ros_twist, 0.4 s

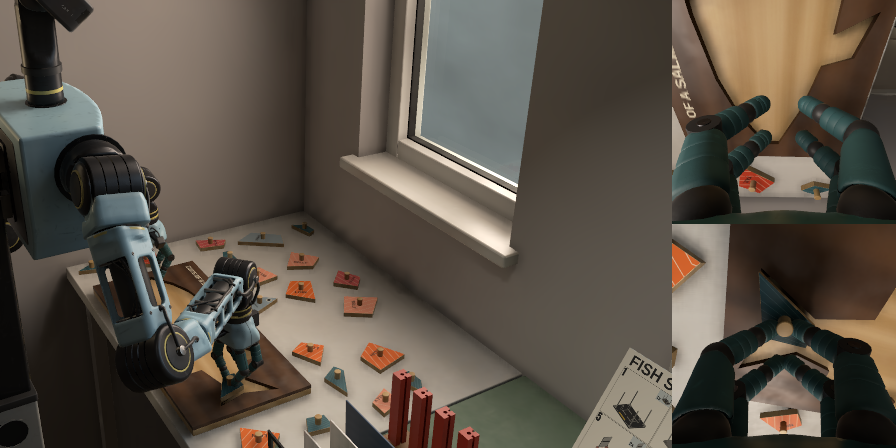R 303 -202 878, 0 0 -100, -26 97 0, 7, tips 19 -11 131, 19 12 131, -19 6 130, -19 -6 130. L 288 219 905, 0 0 -100, -100 0 0, 23, tips 19 20 131, 19 -20 131, -19 -20 131, -19 19 131. Base. Camera -289 -1410 1872, 50 74 -44, 84 -54 3

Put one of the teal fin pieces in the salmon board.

right_twist: {linear: {x: 0.000, y: 0.007, z: -0.004}, angular: {x: 0.00, y: 0.00, z: 0.07}}
right_gripper: {position: 0.000}
right_thumb: {thumb_x: 0.000, thumb_y: 0.000, thumb_z: 0.000}
right_index: {index_x: 0.000, index_y: 0.000, index_z: 0.000}
right_middle: {middle_x: 0.000, middle_y: 0.000, middle_z: 0.000}
right_ring: {ring_x: 0.000, ring_y: 0.000, ring_z: 0.000}
left_twist: {linear: {x: 0.000, y: 0.000, z: 0.000}, angular: {x: 0.00, y: 0.00, z: 0.00}}
left_gripper: {position: 0.023}
left_thumb: {thumb_x: 0.000, thumb_y: 0.000, thumb_z: 0.000}
left_index: {index_x: 0.000, index_y: 0.000, index_z: 0.000}
left_middle: {middle_x: 0.000, middle_y: 0.000, middle_z: 0.000}
left_ring: {ring_x: 0.000, ring_y: 0.000, ring_z: 0.000}
cmd_vel: {linear: {x: 0.000, y: 0.000}, angular: {z: 0.000}}
